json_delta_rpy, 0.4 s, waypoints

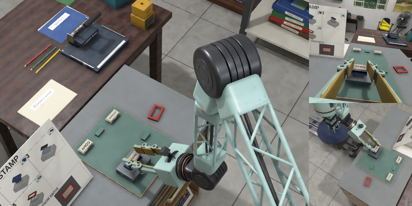R 783 -276 103, 84 0 -54, 0 -100 -1, 53. Camera 253 371 1538, 34 -49 -80, -83 -57 0

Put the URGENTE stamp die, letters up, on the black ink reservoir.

{"arm": {"position": {"x": -1.7, "y": -1.1, "z": -10.0}, "rotation": {"roll": 2.0, "pitch": -3.9, "yaw": -0.2}, "grip": 0.28}}
